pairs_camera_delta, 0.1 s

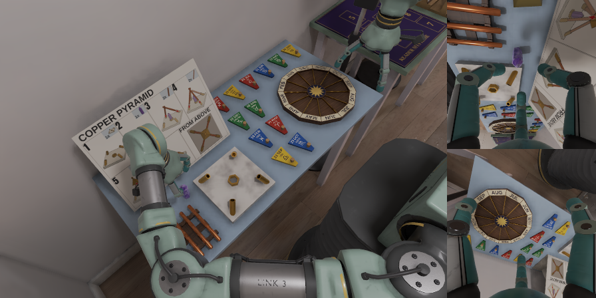R 422 -239 866, 7 53 84, -74 59 -31, 142, tips 0 -82 147, 71 41 147, -71 41 147. L -137 85 847, 14 40 91, -97 -11 20, 59, tips 0 38 147, 32 -19 147, -32 -19 147. Base. Camera 876, -7 -53 -84

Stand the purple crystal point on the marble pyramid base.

R: position x=+0 y=+0 z=+0 | L: position x=+8 y=+1 z=+7 rotation rx=-7.5 ry=-3.8 rz=-0.6 grip=-1 index index_x=+0 index_y=+0 index_z=+0 middle middle_x=+0 middle_y=+0 middle_z=+0 | base forward=+0 left=+0 turn_left=+0.0
